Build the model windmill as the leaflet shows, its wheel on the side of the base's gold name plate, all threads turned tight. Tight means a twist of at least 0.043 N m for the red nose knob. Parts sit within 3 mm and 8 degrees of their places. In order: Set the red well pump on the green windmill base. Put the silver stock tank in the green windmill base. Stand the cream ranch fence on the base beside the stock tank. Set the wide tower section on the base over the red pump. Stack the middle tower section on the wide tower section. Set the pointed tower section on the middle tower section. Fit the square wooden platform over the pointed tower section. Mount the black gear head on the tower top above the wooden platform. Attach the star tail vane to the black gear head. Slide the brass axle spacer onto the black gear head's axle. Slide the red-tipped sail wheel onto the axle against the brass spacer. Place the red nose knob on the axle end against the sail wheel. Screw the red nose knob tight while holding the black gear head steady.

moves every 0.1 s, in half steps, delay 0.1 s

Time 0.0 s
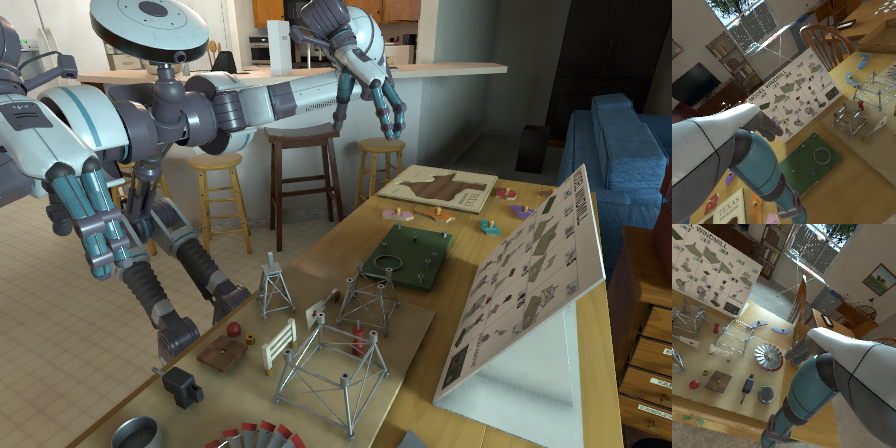C525 R425554353500600500579500438119t521486652i530630654m506630655e314568356 L516546466500600499421500561119t521514652i530370654m506370654e531533585

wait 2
R501500502502500499500
R504500505504500498500
R506502508505502498500e500498500
R509502511507504497500e496494500
R511502515511504495500e496494500
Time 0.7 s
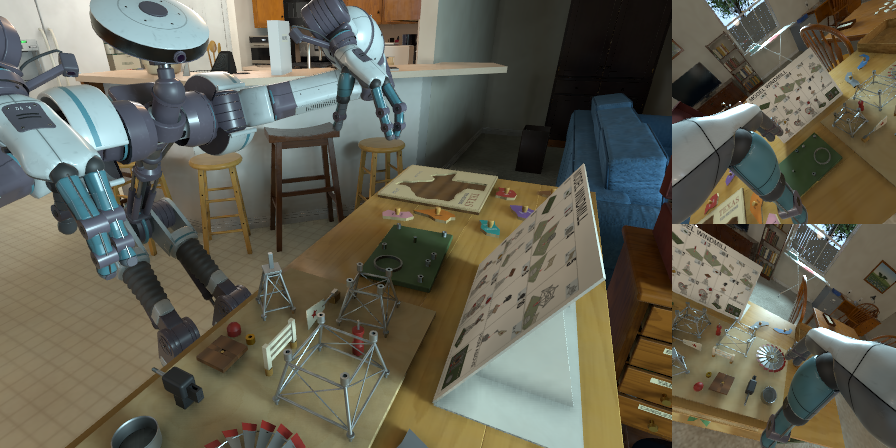C525 R426555354501600502578501438119t521486652i530630654m506630655e314568356 L516546466500600499421500561119t521514652i530370654m506370654e531533585

R512502519513504494500e496498500
R514502522515504494500e494496501
R516502526518504492500e496492502
R516502528520506491500e496494502
R520500531525508491500e494494501
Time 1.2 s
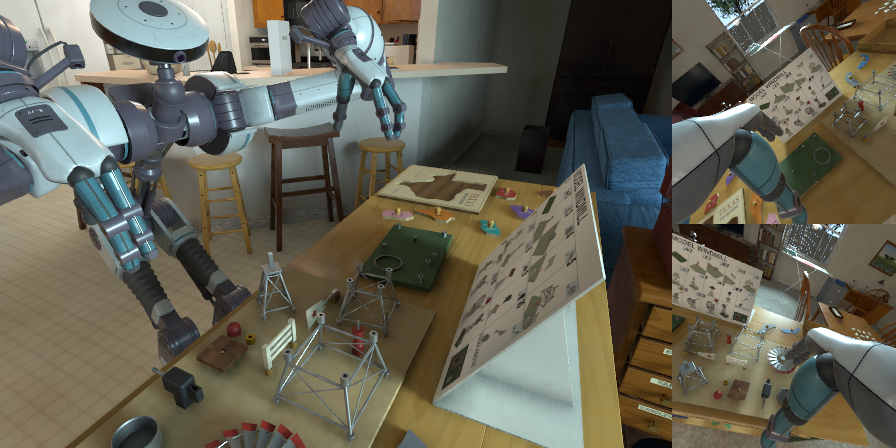C525 R430555361507598516576505435119t521486652i530630654m506630655e313567356 L516546466500600499421500561119t521514652i530370654m506370654e531533585

R520500535526510491500e492492501
R521498539531510491500e492492501
R520498541534512492500e492490501
R520496541536514493500e492490501
R521494543538516492500e490490502
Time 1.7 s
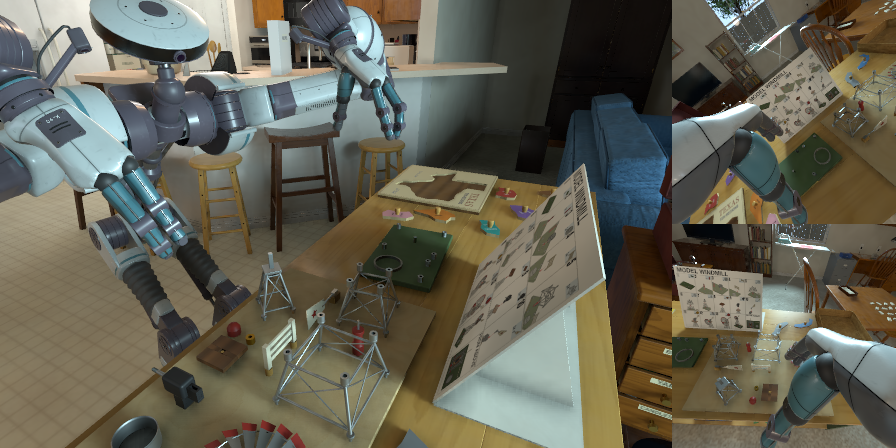C525 R436555372517590541570518431119t521486652i530630654m506630655e312565356 L516546466500600499421500561119t521514652i530370654m506370654e531533585

R522490545542516492500e488488503
R521490548546518495500e490488502
R520486546549520496500e488490503
R519482544552522499500e488488503
R518478542555524502500e488486503
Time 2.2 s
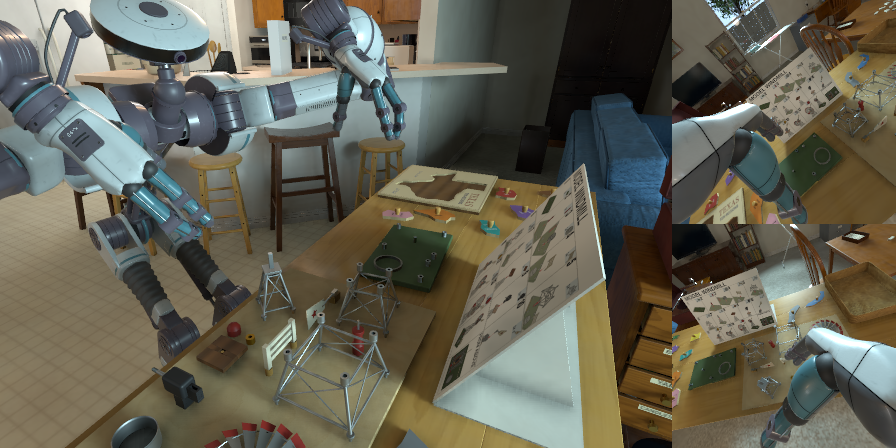C525 R442551386530566569559544432119t521486652i530630654m506630655e311562357 L516546466500600499421500561119t521514652i530370654m506370654e531533585

R518476540558526503500e491488504
R519474538561526506500e486492504
R517472534565526509500e489486505
R516470528567528512500e483486505
R517468523568530516500e485490505
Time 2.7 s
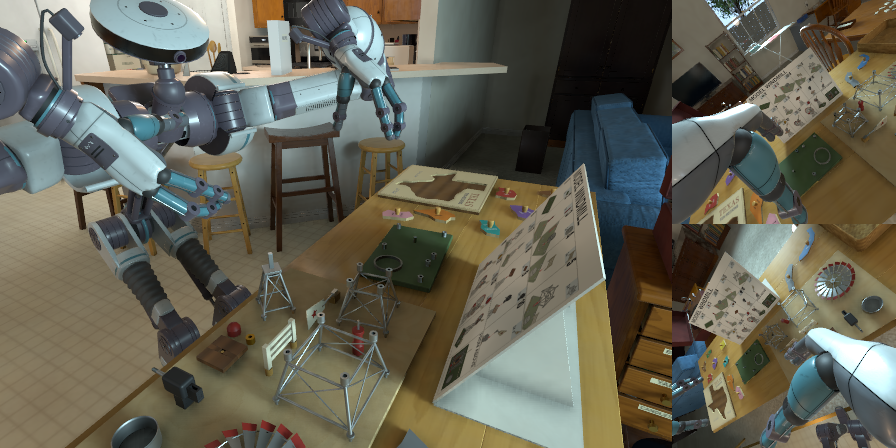C525 R448542397546524585541579455119t521486652i530630654m506630654e308559357 L516546466500600499421500561119t521514652i530370654m506370654e531533585

R516468517572530519500e489490505
R517468510575530522500e487486506
R516470502577530525500e481488506
R514470496577530527500e484488507
R514474492581528530500e485492506
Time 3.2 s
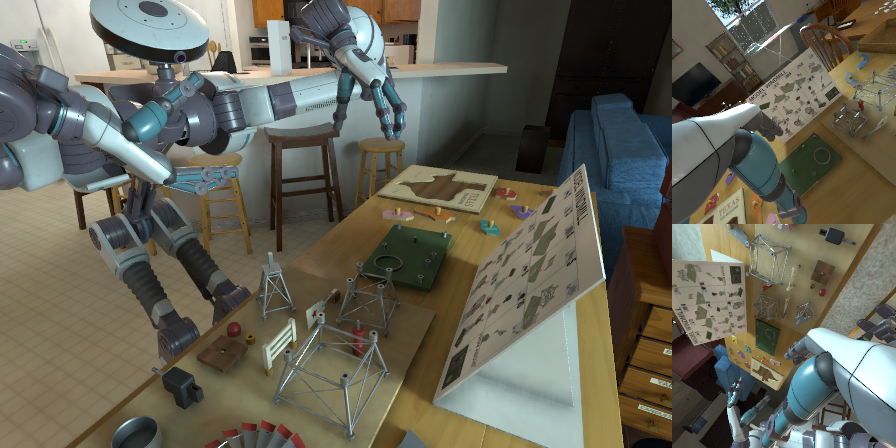C525 R453532399569482570516598509119t521486652i530630654m506630654e305555359 L516546466500600499421500561119t521514652i530370654m506370654e531533585

R513478485582528534500e485492506
R515480478585526535500e485490506
R512484473586526537500e482490508
R511490469589524538500e482494508
R510494467590522537500e482492508
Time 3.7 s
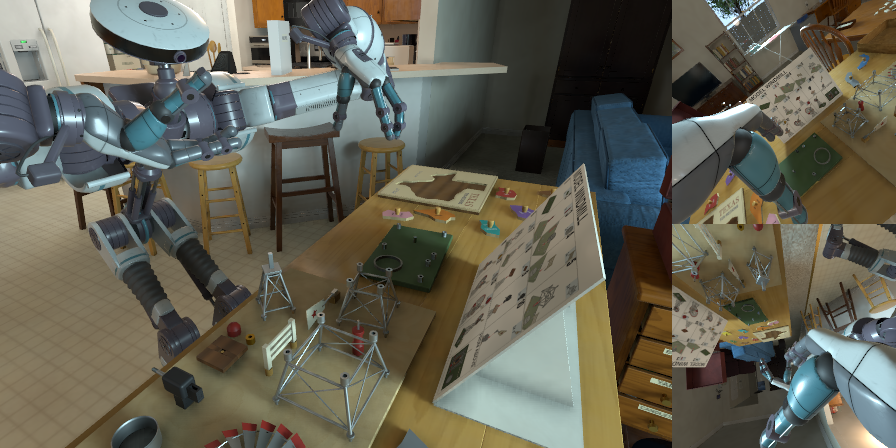C525 R458526392592470526500565576119t521486652i530630654m506630654e300553361 L516546466500600499421500561119t521514652i530370654m506370654e531533585

R510496463593520538500
R510498458595520537500
R512500453599520537500
R517496444607520534500e493496503
R527494436608524527500e499492498
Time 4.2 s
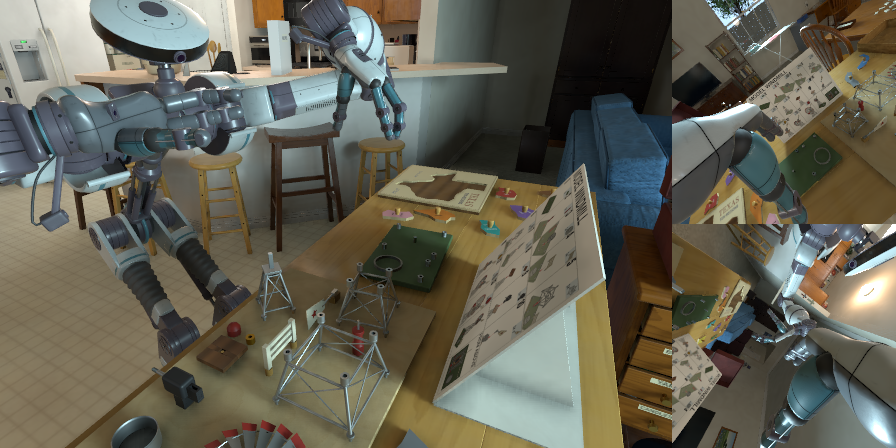C525 R461526379600499491509482598119t521486652i530630654m506630654e297552362 L516546466500600499421500561119t521514652i530370654m506370654e531533585

R538492433597528521500
R548492435577530516500
R552494440558532512500
R551496447542534510500
R549502452531532511500e546512480
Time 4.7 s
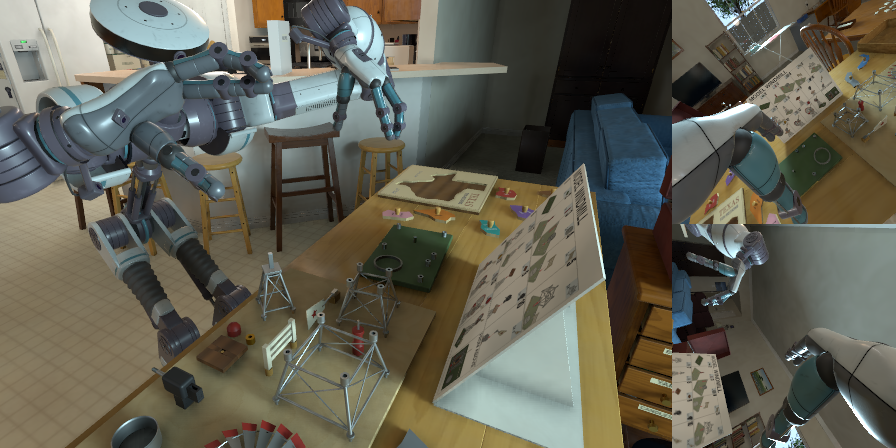C525 R473526362592529475538425554119t521486652i530630654m506630654e301551360 L516546466500600499421500561119t521514652i530370654m506370654e531533585

R546506460525530513500e554518479
R543516468521528517500e554524479
R539524474518526521500e557524480
R533530481514524522500e556522482
R527534488513520525500e556522484
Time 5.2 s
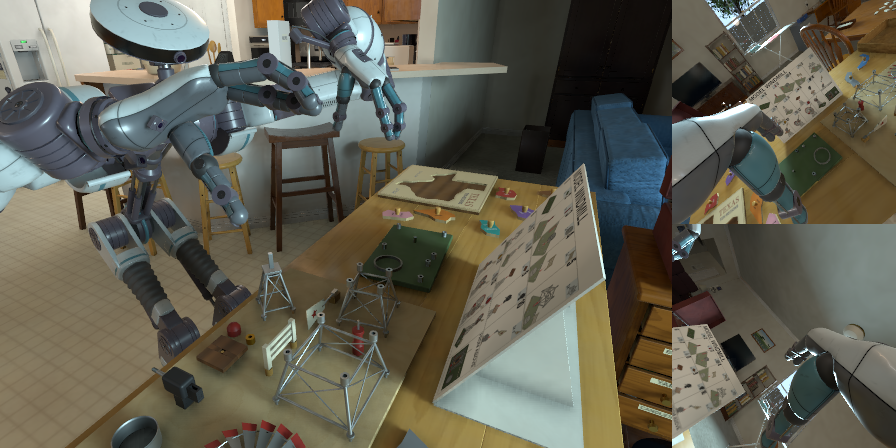C525 R483532352578550463560424524119t521486652i530630654m506630654e315555355 L516546466500600499421500561119t521514652i530370654m506370654e531533585

R523538497512516527500e557520486
R519542503512514527500e553520488
R515542509510510528500e554520489
R511544515511508530500e557522490
R508544518514506531500e558518492
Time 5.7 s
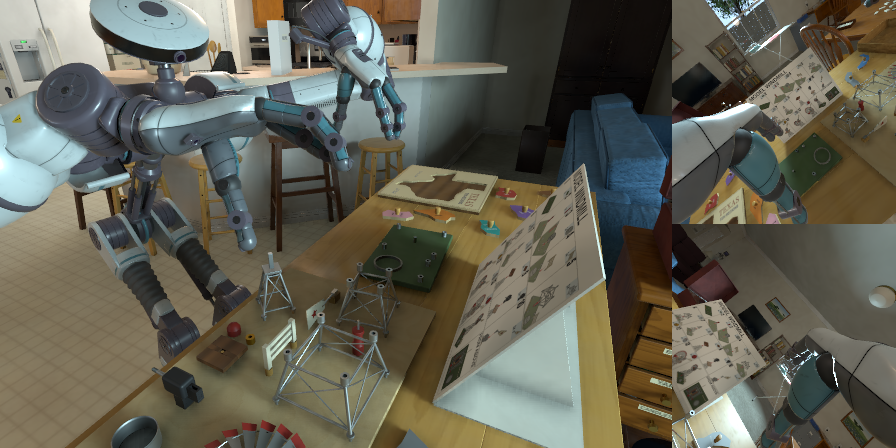C525 R487544352558572461579440507119t521486652i530630654m506630654e329560351 L516546466500600499421500561119t521514652i530370654m506370654e531533585

R503542523516504532500e551512493
R500542526518504531500e552504495
R500538530521504532500
R498534531524506531500
R498528529524508529500e544478496
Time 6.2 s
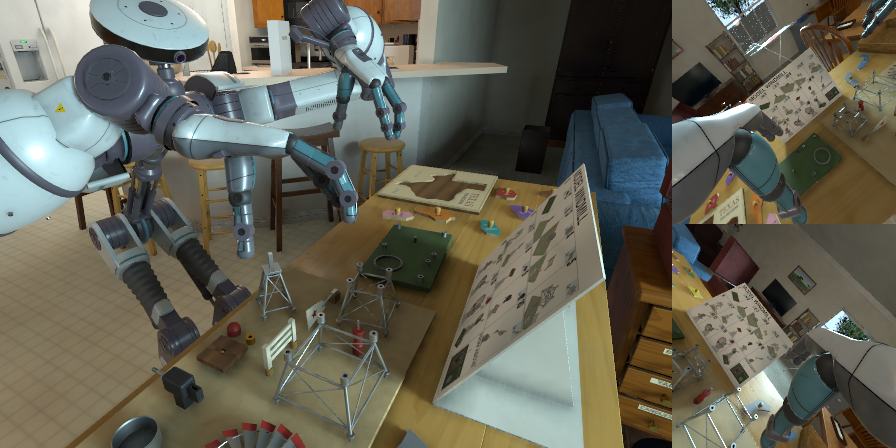C525 R487556360533591474593465496119t521486652i530630654m506630654e342563350 L516546466500600499421500561119t521514652i530370654m506370654e531533585

R498520525522510525500e531470495
R497514519520512520500e523468497
R497510514515512515500e519474498
R498506510513510514500e517476499
R496504506512510512500e515476500
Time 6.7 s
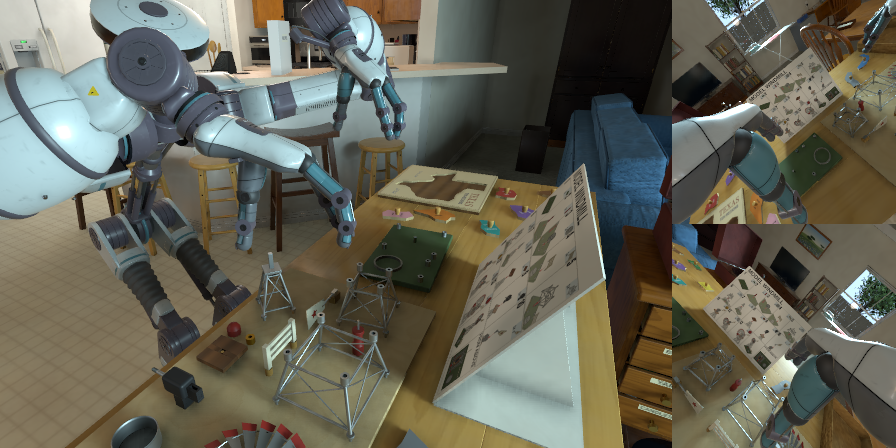C525 R485561366513598489597485482119t521486652i530630654m506630654e351556349 L516546466500600499421500561119t521514652i530370654m506370654e531533585

R496504506511510510500e511478500
R496504506508508509500
R498502505508508508500e509482500
R499500503507508506500
R497500503505506507500e504484500
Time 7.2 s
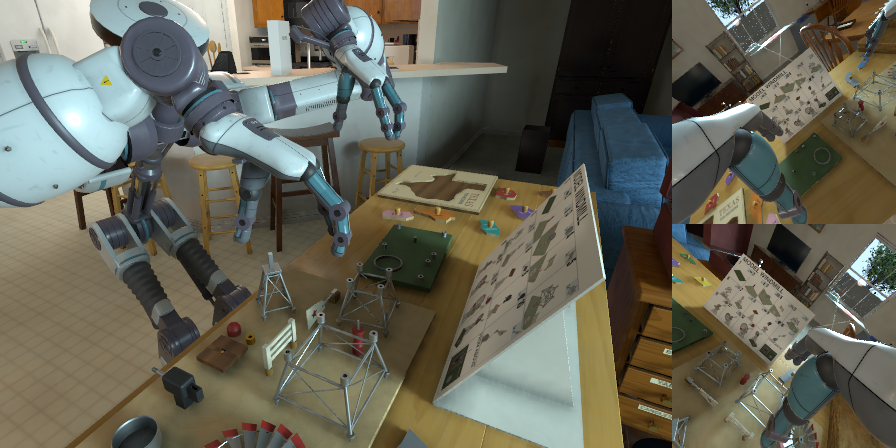C525 R484562367504600497596495472119t521486652i530630654m506630654e353551349 L516546466500600499421500561119t521514652i530370654m506370654e531533585

R497502503504506505500
R498500501503504503500
R498500501502502504500
R498500501501502502500e500492500
R500500500e498490501
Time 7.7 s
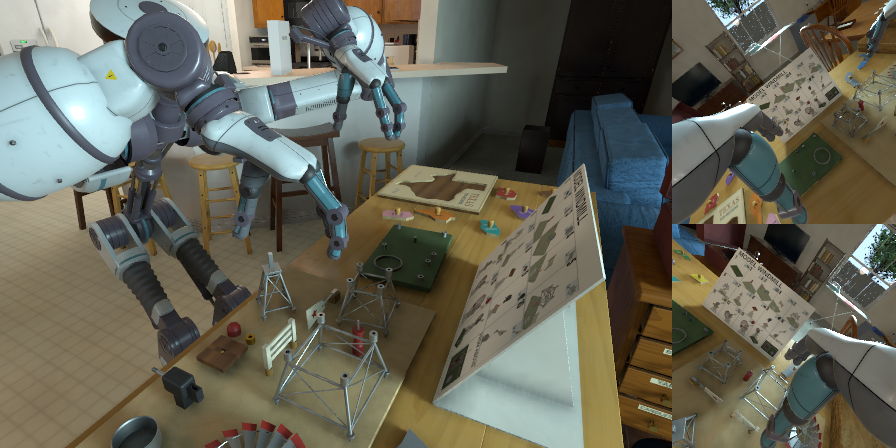C525 R483562368500600500595500469119t521486652i530630654m506630654e355549349 L516546466500600499421500561119t521514652i530370654m506370654e531533585

hold
hold
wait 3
Ri501500500m501500500
Ri503500500m502500500
Rm503500500
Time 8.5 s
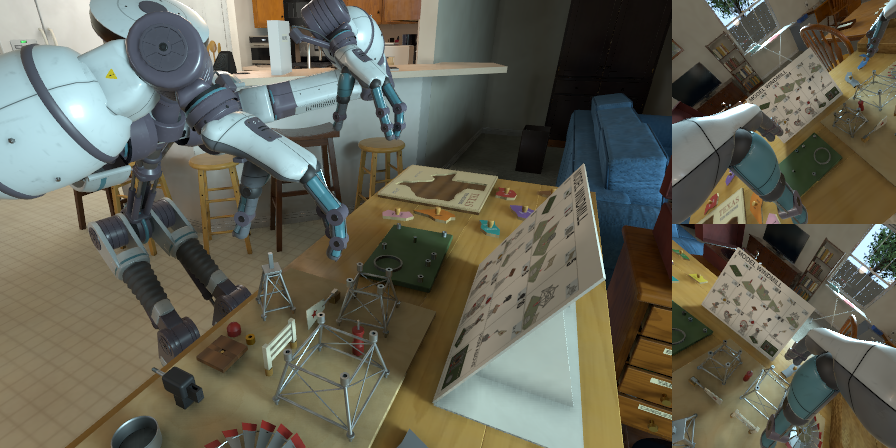C525 R483562368500600500595500468119t521486652i530630654m506630654e354548349 L516546466500600499421500561119t521514652i530370654m506370654e531533585

Ri503500500
hold
hold
hold
Ri500499500 L503500503
R504500500t500503501i500494501m500496500 L518504516497506499500
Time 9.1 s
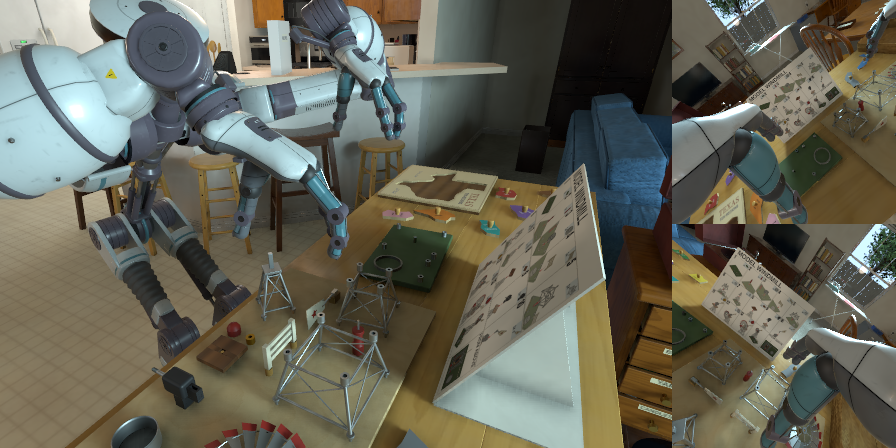C525 R483562368500600500595500468119t521486652i534629654m509630654e354548349 L516546466500600499421500561119t521514652i530370654m506370654e531533585

R508502503t500507501i500490501m500493500 L537508534495514498500
R513508505t500510501i500489500m500490500 L556512554494520496500
R516512506t500511501i500489500m500489500 L571512567491522495500
R518518505499500498500t500510500i500490500m500489500 L577514571489524496500
R518522505t500511500i500490500m500489500 L577514571489526496500
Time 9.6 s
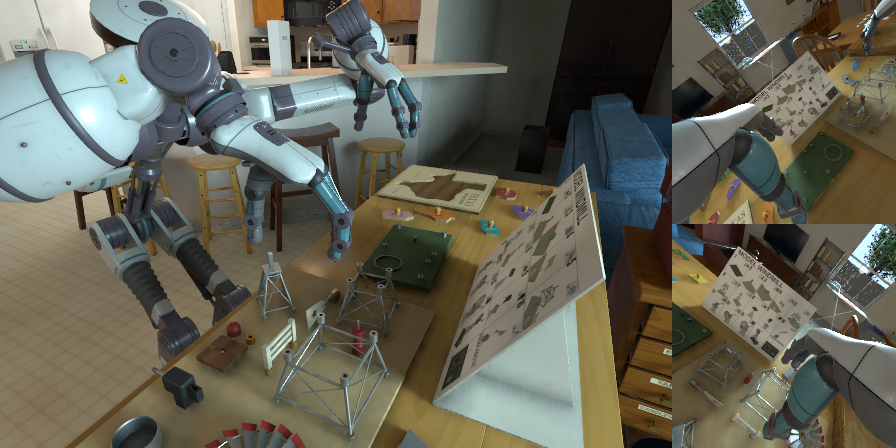C525 R486564369500600500595500468098t522498653i534614655m509618654e356548349 L529548478503600494431506572119t521514652i530370654m506370654e525540602

R520528506499500498500t500511500i500489500m500489500 L574514570491526495500e443524599
R524530505t500511500i500489500m500489500 L576514569491526495500e441518589
R527534506499500498500t500511500i500489500m500489500 L577514571489526496500
R527534506498500496500t500510500i500489500m500489500 L577516571489524496500
R527538508t500509500i500489500m500488500 L577516571491524495500
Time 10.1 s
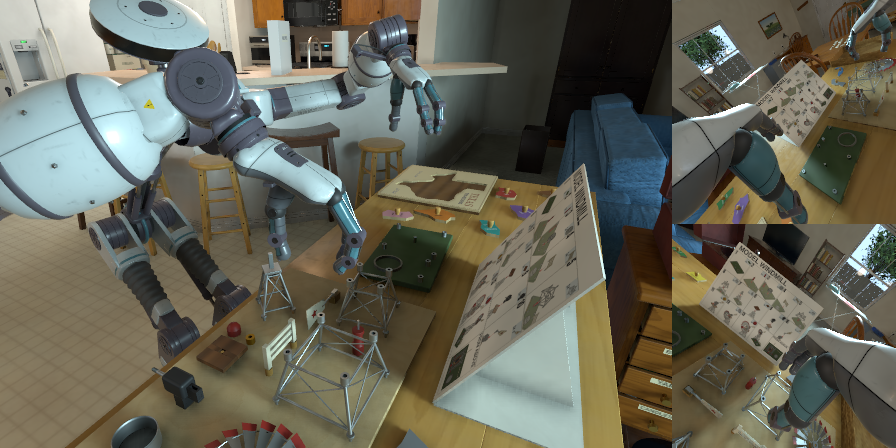C525 R492572370502600499595498468064t522514653i534597655m509601654e360552349 L549552496505599485452515586119t521514652i530370654m506370654e511547627

R526538508500500496500t500509500i500495500m500489500 L576514569491526495500
R527538508t500509500i500496500m500495500 L576514569491526495500
R527538506t500503500m500496500e516512502 L576516569491524495500
R525538507499500498500t500503500e516510502 L577516571491524495500
R526538508498500496500i500498500 L574516568492524497500
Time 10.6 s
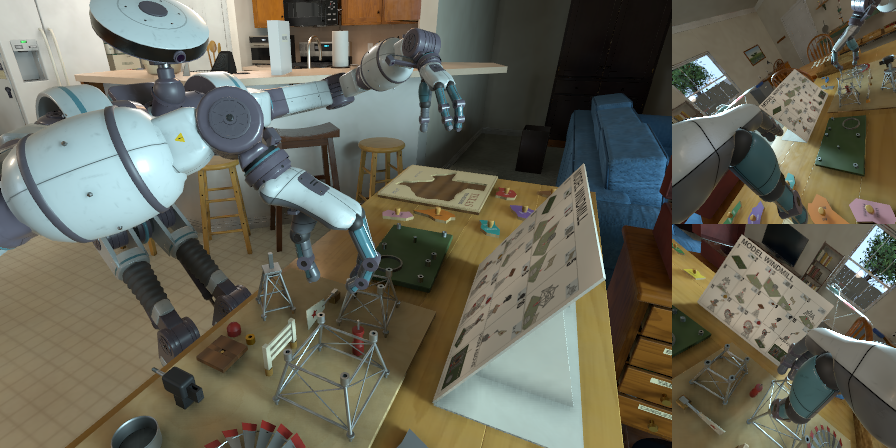C525 R499582372504600499595496468043t522525653i534589655m509589654e365556350 L570556514505597476473525593119t521514652i530370654m506370654e501549638

R523538507t500508499i500496499m500496499 L561510554494520496500
R521536504498502496500t500501500i500499500m501500500 L544508535497514497500
R519534503t500501500i500501500 L521504517
R515532504499500498500t500498500 L505502507500502500500
R511530506m500501500 L500500500
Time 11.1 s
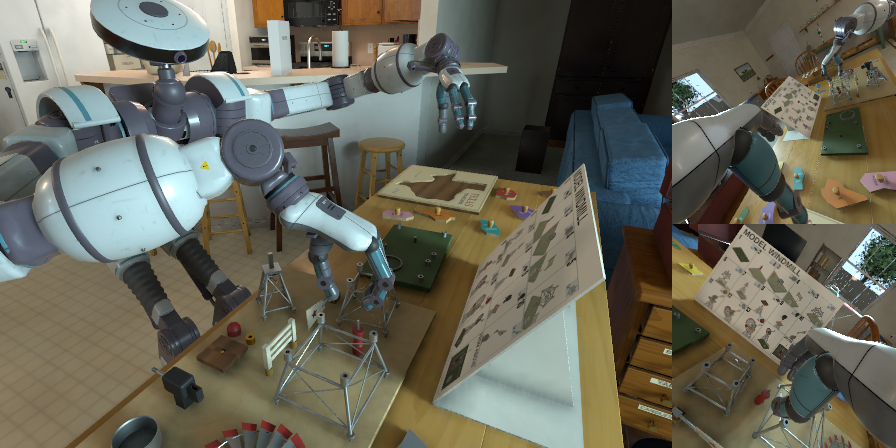C525 R505591374507600498594493468038t522528653i534587654m509588654e368561350 L581558525504596471487529595119t521514652i530370654m506370654e501550638

R510526502 L500500500
R509522500499500498500
R504520500e498504501
R503516501
R500510500
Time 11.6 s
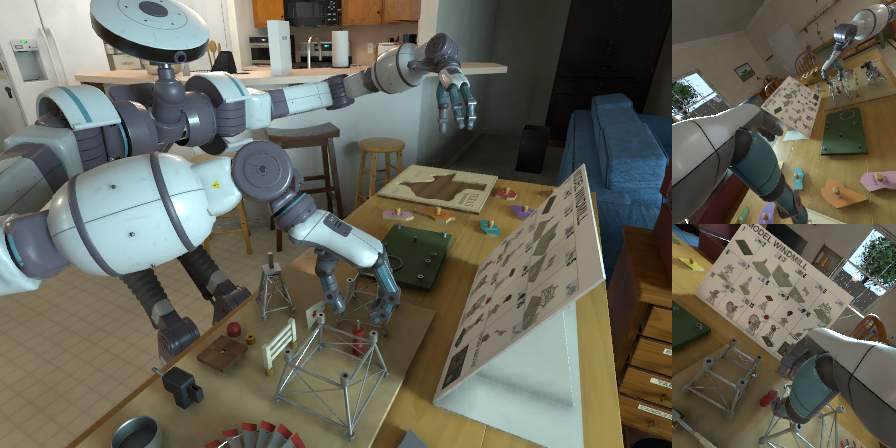C525 R507598374507600497594492468040t521528653i534588654m509588654e370564351 L582558525504596471487529595119t521514652i530370654m506370654e501550638

hold
R500502500
hold
hold
R500518500t500503500i500497500m500497500
R499536498501500502500t500504500i500498500m500498500
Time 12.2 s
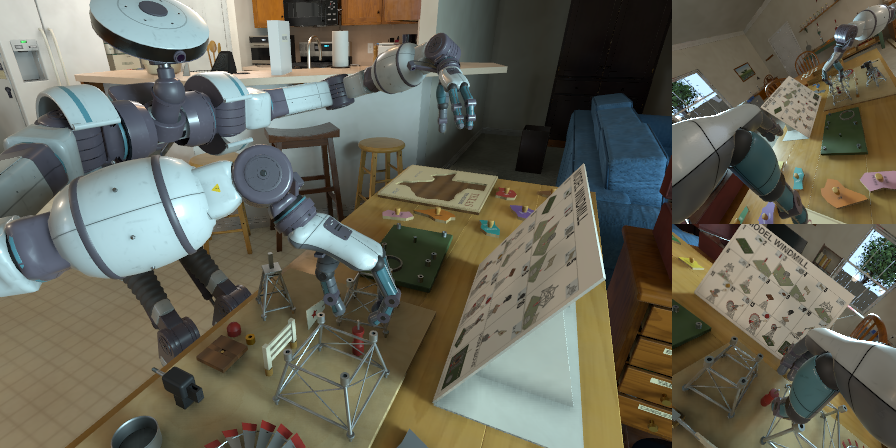C525 R508599375508600497594492468040t521528653i534588654m509588654e370564351 L581558525504596471487529595119t521514652i530370654m506370654e501550638

R499544498t501514498i499494499m499494499
R500540500t500501500i500498500m500498500
R500538500t500506499i500496499m500496499
R500532500t499495501i501501501m500501501e496508500
R500520500
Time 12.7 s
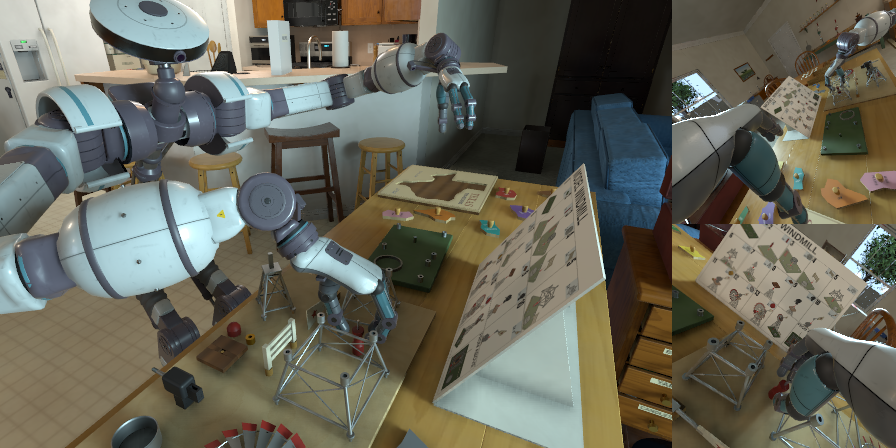C525 R507609374507600498594493468027t522536652i533583654m509583654e369569351 L581558525504596471487529595119t521514652i530370654m506370654e501550638

R500506500m500501501
hold
hold
Rt500504500i500495500m500496500
Rt500505500i500494500m500494500
Rt500505500i500493500
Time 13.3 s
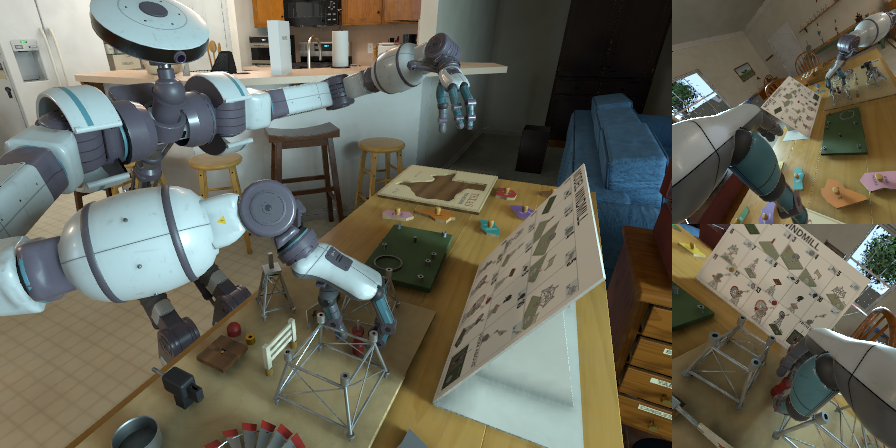C525 R507611374507600498594493468028t521534653i534582655m509582655e369570351 L581558525504596471487529595119t521514652i530370654m506370654e501550638

Rt500504500i499493500m500494500
Rt500504500i500493500m500494500
Rt500504500i500493500m500494500
Rt500504500i500493499m500494499
Rt500504500i500493499m500494499
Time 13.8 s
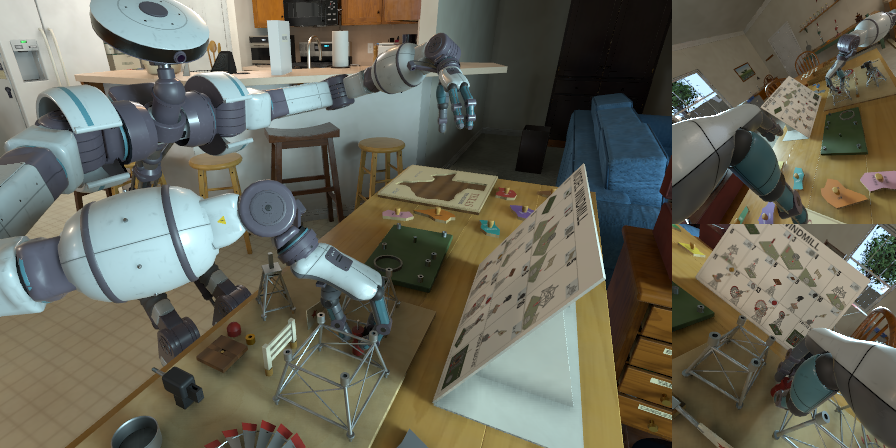C525 R507611374507600498594493468011t521540653i534572655m509573655e369570351 L581558525504596471487529595119t521514652i530370654m506370654e501550638

Rt500504500i500494500m500495500
Rt500499500i499500500m500495500
Rt500503499i499499499m500500499
Rt501507498i499498498m500499498
Rt501509498m500500499
